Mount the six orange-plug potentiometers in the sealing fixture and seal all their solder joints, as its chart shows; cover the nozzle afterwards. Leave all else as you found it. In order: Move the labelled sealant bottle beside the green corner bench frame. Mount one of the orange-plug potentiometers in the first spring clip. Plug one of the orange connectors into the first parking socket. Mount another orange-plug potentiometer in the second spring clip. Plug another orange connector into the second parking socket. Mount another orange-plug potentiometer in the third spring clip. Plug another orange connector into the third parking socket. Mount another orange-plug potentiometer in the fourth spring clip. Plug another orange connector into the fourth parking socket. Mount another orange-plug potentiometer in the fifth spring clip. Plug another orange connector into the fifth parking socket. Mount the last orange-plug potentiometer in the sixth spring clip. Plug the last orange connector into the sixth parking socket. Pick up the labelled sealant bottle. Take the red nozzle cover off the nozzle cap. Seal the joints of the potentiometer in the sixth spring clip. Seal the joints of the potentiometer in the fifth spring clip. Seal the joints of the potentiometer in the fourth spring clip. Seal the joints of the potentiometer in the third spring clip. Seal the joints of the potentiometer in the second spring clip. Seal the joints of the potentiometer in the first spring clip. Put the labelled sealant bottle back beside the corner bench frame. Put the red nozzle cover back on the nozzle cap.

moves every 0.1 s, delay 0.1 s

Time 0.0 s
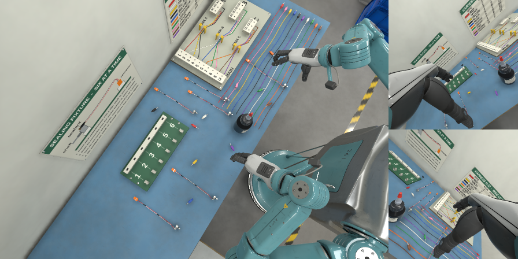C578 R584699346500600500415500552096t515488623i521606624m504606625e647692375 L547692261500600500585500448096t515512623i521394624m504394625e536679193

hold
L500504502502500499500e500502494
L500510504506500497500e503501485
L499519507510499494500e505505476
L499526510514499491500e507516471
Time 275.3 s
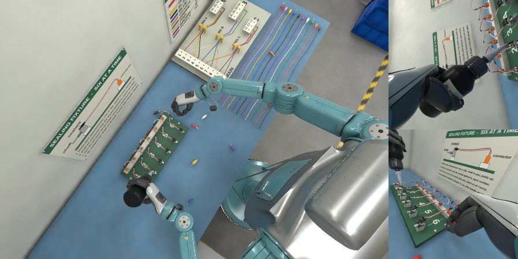C578 R484767324472587459404473509002t515536624i521549624m504557626e586713325 L444738238406535499518545413042t516475624i522414625m505423625e510718147

L500499499
hold
L499499498
L499499498
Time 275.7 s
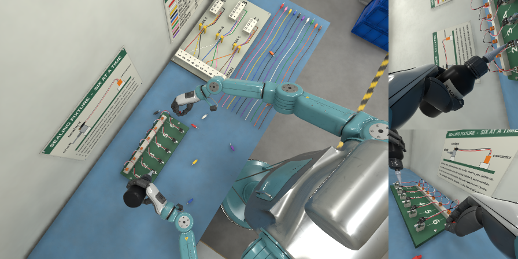C578 R484767324472587459404473509002t515536624i521549624m504557626e586713325 L444738238406535499518545413042t516475624i522414625m505423625e510718147

hold
hold
hold
hold
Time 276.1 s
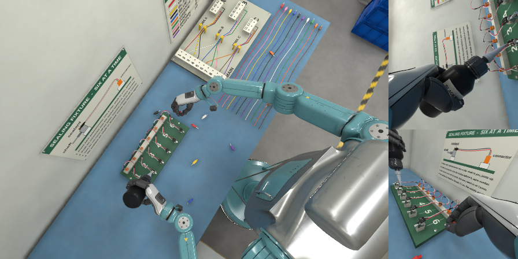C578 R484767324472587459404473509002t515536624i521549624m504557626e586713325 L443738237406535499518545413042t516475624i522414625m505423625e510717147

hold
L500499499
hold
hold
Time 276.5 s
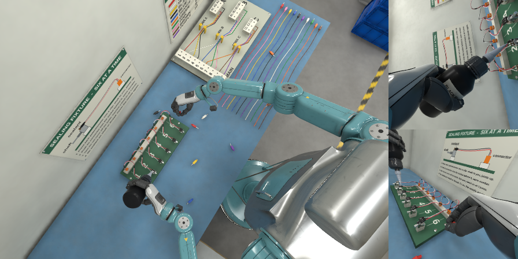C578 R484767324472587459404473509002t515536624i521549624m504557626e586713325 L443738237406535499518545413042t516475624i522414625m505423625e510717146

hold
hold
hold
hold
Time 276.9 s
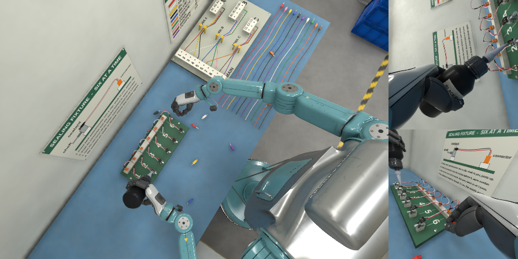C578 R484767324472587459404473509002t515536624i521549624m504557626e586713325 L443738237406535499518545413042t516475624i522414625m505423625e510717146

hold
hold
hold
hold
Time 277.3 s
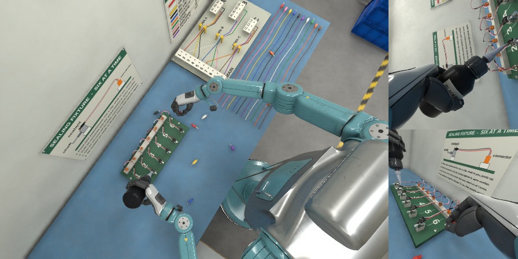C578 R484767324472587459404473509002t515536624i521549624m504557626e586713325 L443738237406535499518545413042t516475624i522414625m505423625e510717146

hold
hold
Lt502473492m500512497
hold
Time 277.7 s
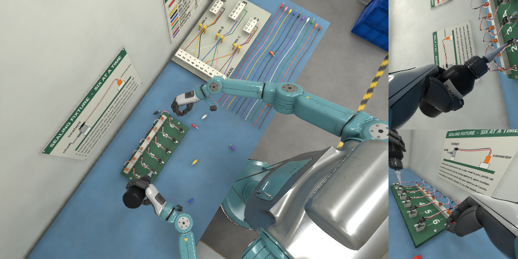C578 R484767324472587459404473509002t515536624i521549624m504557626e586713325 L443738237406535499518545413042t516475624i522414625m505423625e510717146

hold
Lt502472491
hold
hold
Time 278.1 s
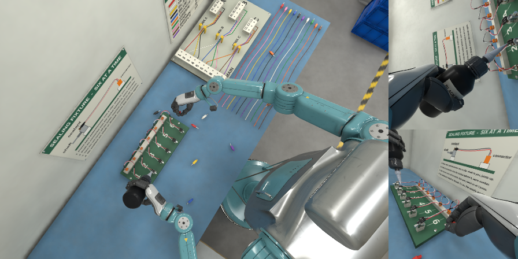C578 R484767324472587459404473509002t515536624i521549624m504557626e586713325 L443738237406535499518545413043t516475624i522414625m504422625e510717146

L500499499
L499499498
L499499498
L499500498
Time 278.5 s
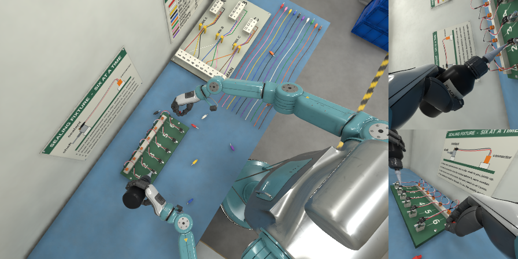C578 R484767324472587459404473509002t515536624i521549624m504557626e586713325 L443738237406535499518545413043t516475624i522414625m504422625e510717146

hold
hold
hold
hold
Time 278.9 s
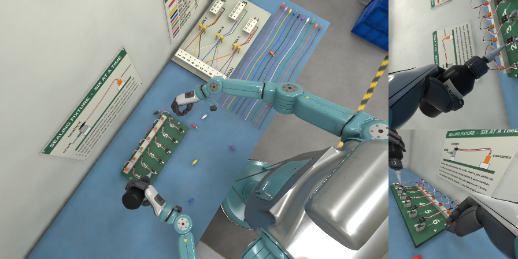C578 R484767324472587459404473509002t515536624i521549624m504557626e586713325 L443738236406535499518545413043t516475624i522414625m504422625e510717146

hold
hold
hold
hold
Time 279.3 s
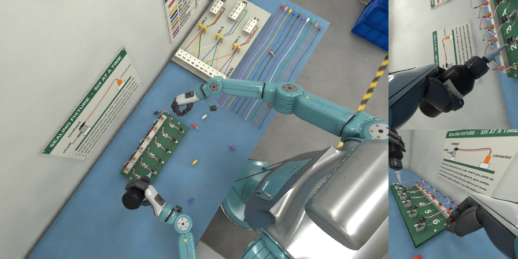C578 R484767324472587459404473509002t515536624i521549624m504557626e586713325 L443738236406535499518545413043t516475624i522414625m504422625e510717146

hold
hold
hold
hold
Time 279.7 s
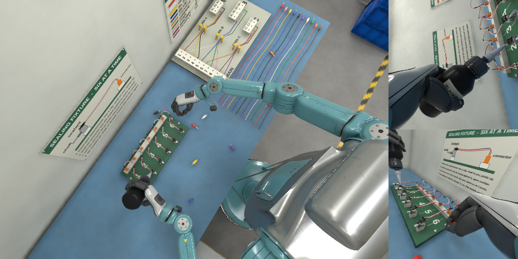C578 R484767324472587459404473509002t515536624i521549624m504557626e586713325 L443738236406535499518545413043t516475624i522414625m504422625e510717146

hold
hold
hold
hold
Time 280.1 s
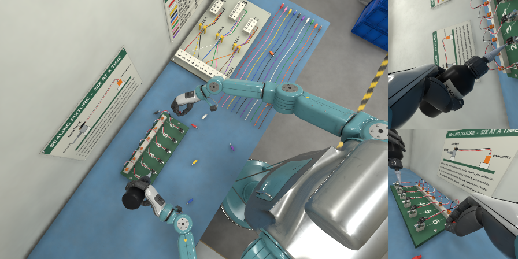C578 R484767324472587459404473509002t515536624i521549624m504557626e586713325 L443738236406535499518545413043t516475624i522414625m504422625e510717146

hold
hold
hold
hold
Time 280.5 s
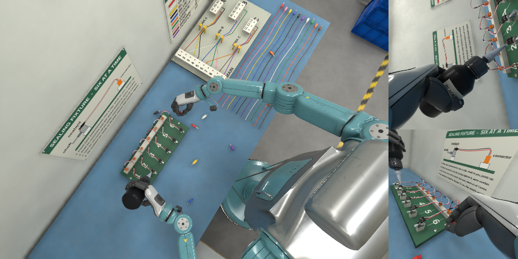C578 R484767324472587459404473509002t515536624i521549624m504557626e586713325 L443738236406535499518545413043t516475624i522414625m504422625e510717146

hold
hold
hold
hold
